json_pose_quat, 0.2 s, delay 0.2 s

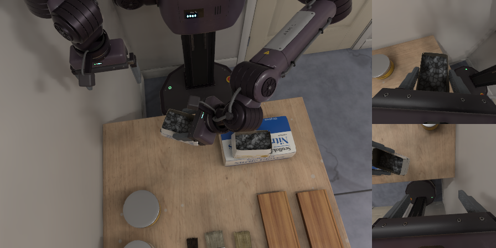R 438 -266 1188, 0 0 -100, 0 -100 0, 110. L 524 -115 1067, -31 -63 -71, -90 44 0, 67. Camera 827 -97 1766, -40 -1 -92, 12 99 -7
{"right": {"position": [0.438, -0.266, 1.188], "rotation": [0.000, -1.000, 0.000, 0.002], "gripper": 0.110}, "left": {"position": [0.524, -0.115, 1.067], "rotation": [0.323, 0.491, -0.784, 0.201], "gripper": 0.067}}

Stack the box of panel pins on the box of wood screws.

{"right": {"position": [0.438, -0.265, 1.188], "rotation": [-0.001, -1.000, 0.000, 0.001]}, "left": {"position": [0.546, -0.029, 1.083], "rotation": [0.303, 0.568, -0.727, 0.239], "gripper": 0.057}}
